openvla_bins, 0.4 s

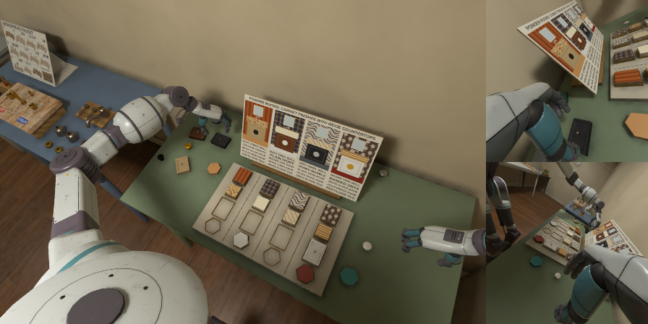R 527 265 872, 13 53 84, -83 -41 39, 70, tips 22 12 153, 34 103 155, 9 103 154. L -119 -145 1352, 12 54 83, -98 21 1, 70, tips 21 -12 153, 34 -103 155, 9 -103 155. Base. Camera 1143, -13 -52 -84

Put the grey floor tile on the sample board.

128 128 128 128 128 128 152 128 128 128 128 128 128 128 128 128 123 101 145 121 99 81 151 128 128 128 128 128 128 128 128 128 128 128 128
